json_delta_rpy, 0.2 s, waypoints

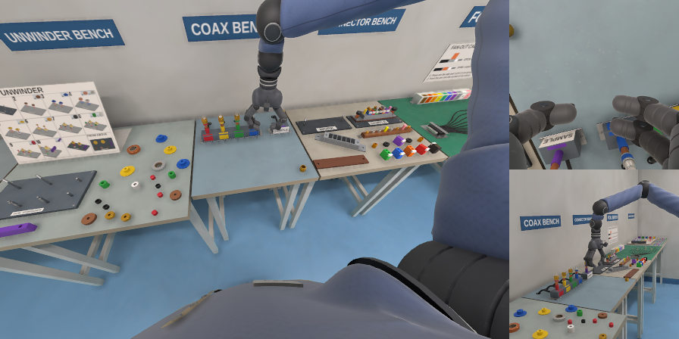R 713 -169 121, 1 2 -100, 32 95 2, 40, tips 0 -32 158, 15 31 160, -15 31 160. Base. Camera 132 -19 562, 63 -11 -77, -18 -98 0

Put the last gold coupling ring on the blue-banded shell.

{"arm": {"position": {"x": -31.6, "y": -27.7, "z": -12.4}, "rotation": {"roll": 0.2, "pitch": 0.5, "yaw": 9.5}, "grip": 0.27, "thumb": {"thumb_x": 0.0, "thumb_y": -0.7, "thumb_z": 0.8}, "index": {"index_x": 0.0, "index_y": 0.6, "index_z": -0.1}, "middle": {"middle_x": 0.0, "middle_y": 0.1, "middle_z": -0.1}}, "base": {"forward": -0.1, "left": 0.0, "turn_left": 0.0}}
